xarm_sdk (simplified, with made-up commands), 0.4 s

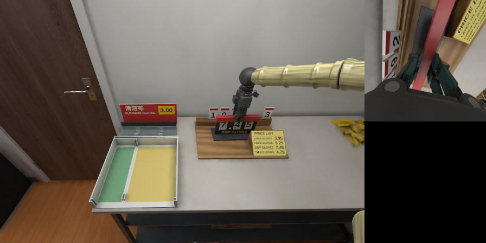R 814 -404 144, 0 0 -100, -100 10 0, 21. Base. Camera 133 -11 735, 75 -10 -65, -13 -99 0
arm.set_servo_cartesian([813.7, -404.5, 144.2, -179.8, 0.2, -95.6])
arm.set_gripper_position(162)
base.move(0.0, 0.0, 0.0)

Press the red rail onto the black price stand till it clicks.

arm.set_servo_cartesian([812.7, -404.4, 126.4, -180.0, 0.2, -95.6])
arm.set_gripper_position(4)
